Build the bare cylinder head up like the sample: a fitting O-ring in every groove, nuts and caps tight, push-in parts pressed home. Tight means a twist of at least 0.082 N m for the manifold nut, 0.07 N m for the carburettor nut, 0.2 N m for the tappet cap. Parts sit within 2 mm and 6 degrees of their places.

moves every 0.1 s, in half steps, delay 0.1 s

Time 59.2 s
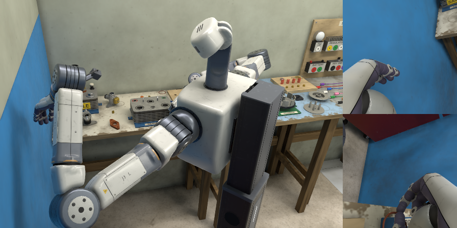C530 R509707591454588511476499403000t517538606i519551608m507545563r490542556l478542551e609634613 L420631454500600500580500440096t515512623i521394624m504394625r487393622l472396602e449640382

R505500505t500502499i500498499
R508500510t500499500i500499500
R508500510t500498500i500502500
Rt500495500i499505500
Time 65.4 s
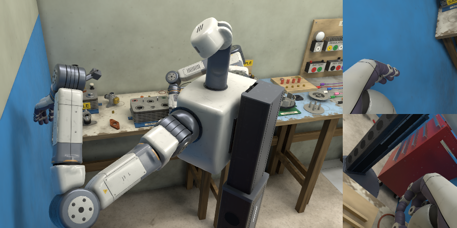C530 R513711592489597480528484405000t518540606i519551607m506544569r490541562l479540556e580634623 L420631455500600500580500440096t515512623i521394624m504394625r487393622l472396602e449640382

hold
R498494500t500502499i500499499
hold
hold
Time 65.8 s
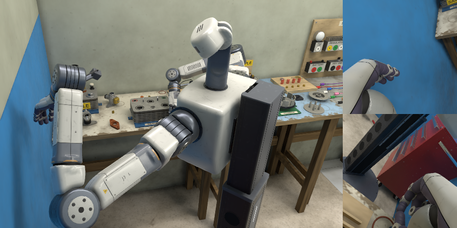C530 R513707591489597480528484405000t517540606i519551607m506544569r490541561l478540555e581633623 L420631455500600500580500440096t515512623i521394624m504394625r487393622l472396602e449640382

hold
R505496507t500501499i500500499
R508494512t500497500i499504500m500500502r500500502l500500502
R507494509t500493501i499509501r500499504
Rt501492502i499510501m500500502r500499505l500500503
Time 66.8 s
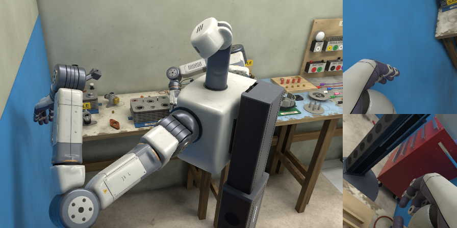C530 R514706593489597480528484405006t517532606i518563608m506544572r490540566l478540558e582633622 L420631455500600500580500440096t515512623i521394624m504394625r487393622l472396602e449640382

R500490498504508503500l501500501
R499498496505516505500
R497506495507524507500
R497510493509530508500
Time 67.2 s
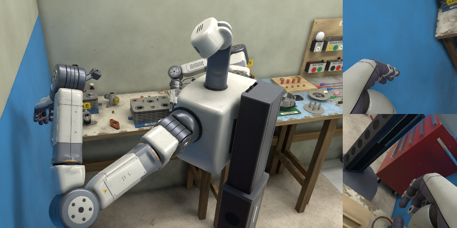C530 R513705593487598483522487403005t517532606i518562608m506544574r490540566l479539560e585632622 L420631454500600500580500440096t515512623i521394624m504394625r487393622l472396602e449640382

R497510493510532510500
R497510493508530512500
R499508494507524509500
R499506496505518507500
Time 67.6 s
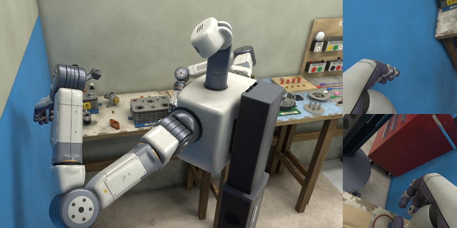C530 R512707592478597493502494400005t517532606i518562608m506544574r490540566l479539560e594633620 L420630455500600500580500440096t515512623i521394624m504394625r487393622l472396602e449640382

R498504498503512505500
R500502500
hold
hold
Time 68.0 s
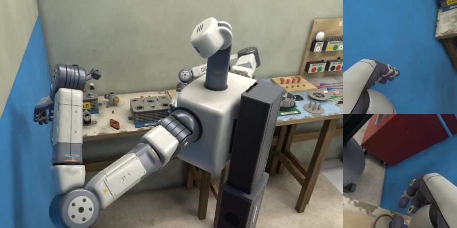C530 R512708591474597498493496400005t517532606i518562608m506544574r490540566l479539560e598633618 L420631455500600500580500440096t515512623i521394624m504394625r487393622l472396602e449640382

hold
R496512499e487498506
R492524499498500498500e478496508
R490532500
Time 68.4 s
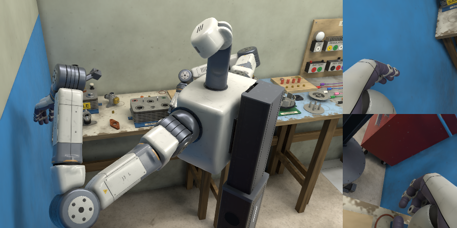C530 R512710591474597498493496400005t517532606i518562608m506544574r490540566l479539560e597633618 L420630454500600500580500440096t515512623i521394624m504394625r487393622l472396602e449640382

R492530501
R496524499
R498516500
R498508500
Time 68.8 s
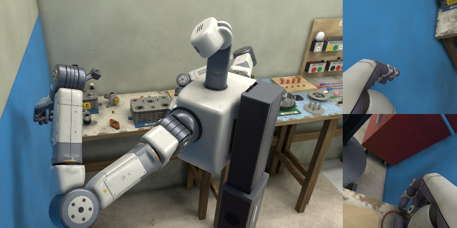C530 R510715591475597497493495400005t517532606i518562608m506544574r490540566l479539560e593634620 L420631455500600500580500440096t515512623i521394624m504394625r487393622l472396602e449640382

hold
hold
hold
Rt500505500i500495500
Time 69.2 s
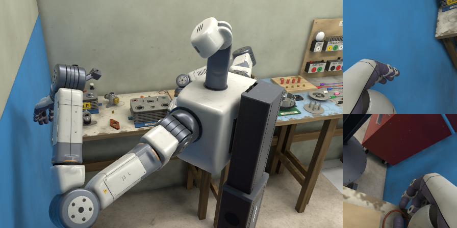C530 R510716591475597497493495400005t517532606i518562608m506544574r490540566l479539560e592634620 L420631455500600500580500440096t515512623i521394624m504394625r487393622l472396602e449640382

hold
Ri500495499
Ri501494499
Ri501495500
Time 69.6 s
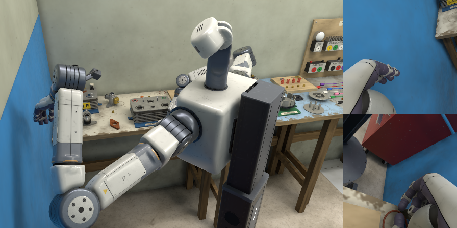C530 R510716591475597497493495400000t517537606i518557608m506544574r490540566l479539560e592634620 L420631455500600500580500440096t515512623i521394624m504394625r487393622l472396602e449640382

Rt500501500i500495500
Rt500502500i500497500
Rt500501500i500499500
Rt500501499i500498499m500500499l500500499
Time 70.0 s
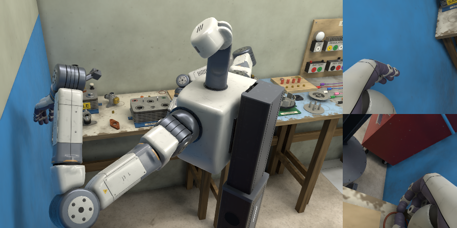C530 R510716591475597497493495400000t517538607i519552608m507544574r490540566l479539560e593634620 L420631455500600500580500440096t515512623i521394624m504394625r487393622l472396602e449640382

Rt501503497i501496497m500500497r500500497l500500497
hold
Rt501505498i501495497m500500497r500500497
Rt500503499i500497499m500500497r500500497l501500498
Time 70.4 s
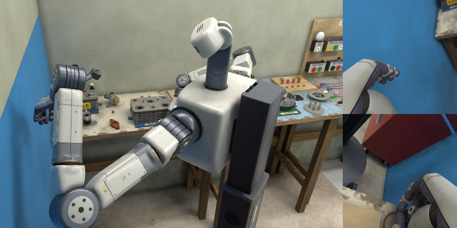C530 R510716591475597497493495400000t518538605i519551607m507544572r490540563l479539557e593634620 L420631455500600500580500440096t515512623i521394624m504394625r487393622l472396602e449640382

Rm500500497l501501498
Rm500500497r500500497l500500498
Rt501504499i501497498m500500497r500501498l500500498
R500498500
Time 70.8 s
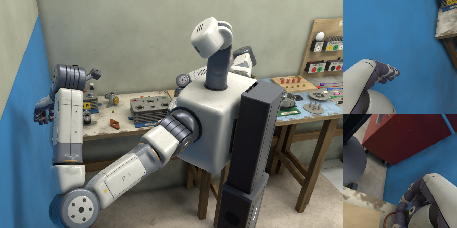C530 R510716591475597497493495400000t517538606i519551608m507544568r491540560l479540555e593634620 L420631455500600500580500440096t515512623i521394624m504394625r487393622l472396602e449640382

R500492500
R500484500i500496498r499501499l500501499
R500480500
R500476500
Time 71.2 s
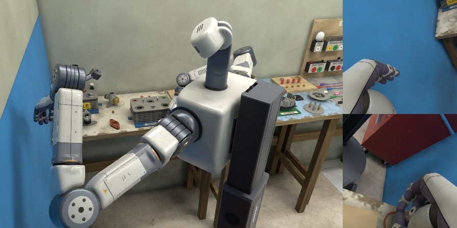C530 R510713591475597497493495400000t517539606i519551608m507544566r490541559l479541553e594633620 L420631455500600500580500440096t515512623i521394624m504394625r487393622l472396602e449640382

R500474500
R500480500
hold
R500498500
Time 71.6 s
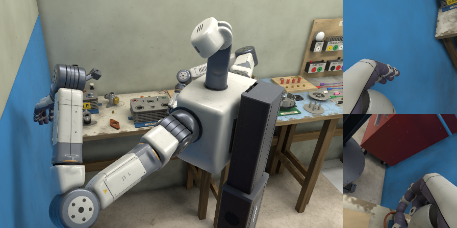C530 R510709591475597497493495400000t517539606i519551608m507544566r490541558l478541553e595633619 L420631454500600500580500440096t515512623i521394624m504394625r487393622l472396602e449640382

hold
hold
R500484500501502496500
R500464498499504492500
R498440500500508488500
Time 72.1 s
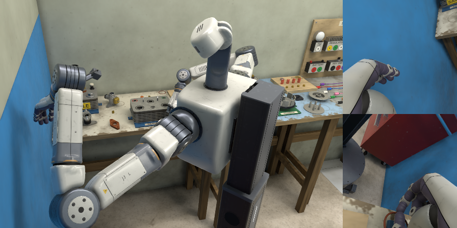C530 R510707591477597498492496400000t517539606i519551608m507544566r490541558l478541553e595633619 L420631455500600500580500440096t515512623i521394624m504394625r487393622l472396602e449640382

R489426504499512484500
R464428518499514480500e458472511
R437444534500516478500
R426472542502514478500
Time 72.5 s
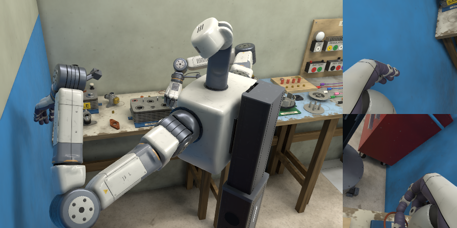C530 R506694594488599499483497401000t517539606i519551608m507544566r490541558l478541553e593629620 L420630454500600500580500440096t515512623i521394624m504394625r487393622l472396602e449640382

R432498539501512482500
R459516523500508488500
R486524510501504494500
R500524502
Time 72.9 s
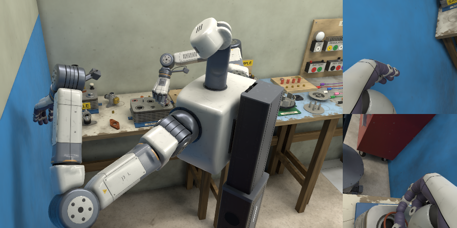C530 R495693600500600499476499403000t517539606i519551608m507544566r490541558l478541553e577626623 L419631455500600500580500440096t515512623i521394624m504394625r487393622l472396602e449640382

R500516500
R500508500
hold
hold
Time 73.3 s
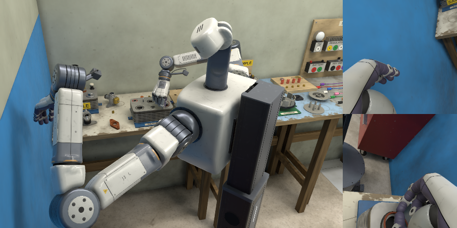C530 R495696600500600500476500403000t517539606i519551608m507544566r490541558l478541553e576627623 L420631455500600500580500440096t515512623i521394624m504394625r487393622l472396602e449640382

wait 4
Ri500497498
Rt500501500i500499500
Rt500499500i500501500
Rt500496500i500503500
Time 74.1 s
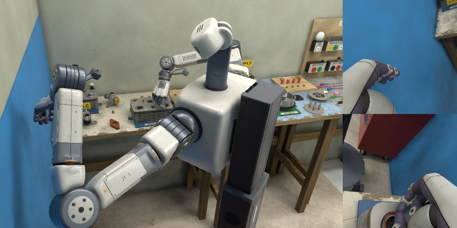C530 R496696600500600500476500403000t517538606i519551608m507544566r490541558l478541553e576627623 L420631455500600500580500440096t515512623i521394624m504394625r487393622l472396602e449640382

Rt500494500i499505500
Rt500494500i499509500m500500502r500499503l500500502
Rt500498500r500499504
Rm500500502r500500504l501498503
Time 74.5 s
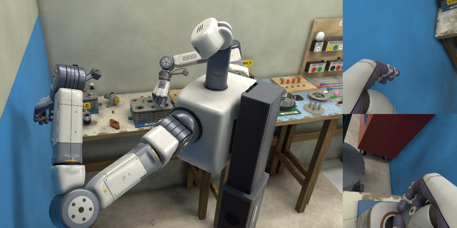C530 R496696600500600500476500403001t517533606i519556608m507544566r490541559l478541553e576627623 L420631455500600500580500440096t515512623i521394624m504394625r487393622l472396602e449640382

R500498498m499500506r500501504l501498503
R500488498r500500502l501499504
R500474500m500500502r500500502l500500503e504486499
R500464500m500500502r500500502e504484499
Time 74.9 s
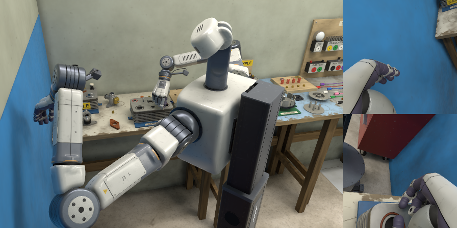C530 R496695600500600500476500403004t517533606i518561608m506543573r490541564l479539558e576626623 L420631455500600500580500440096t515512623i521394624m504394625r487393622l472396602e449640382

R500464500r500500502e504488499
R500476500e504492499
hold
hold
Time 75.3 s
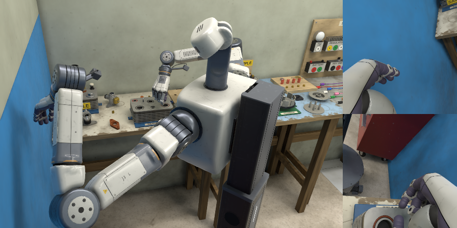C530 R496689600500600500476500403004t517533606i518561608m506543574r490541566l478539559e577624623 L420631454500600500580500440096t515512623i521394624m504394625r487393622l472396602e449640382

hold
hold
R500486500502504500500t500499500i500501500
R500470502504506503500
R500456514505510505500
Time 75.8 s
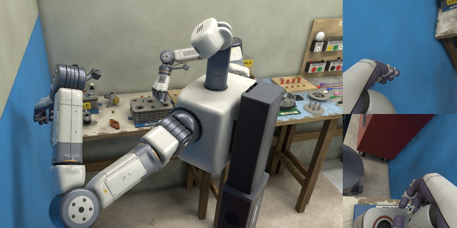C530 R496688600500600500475500403004t517533606i518561608m506543574r490541566l478539559e577624623 L420631455500600500580500440096t515512623i521394624m504394625r487393622l472396602e449640382

R499458532509514508500
R493482564512520510500
R489510589514524513500
R488528605514524513500e514508498
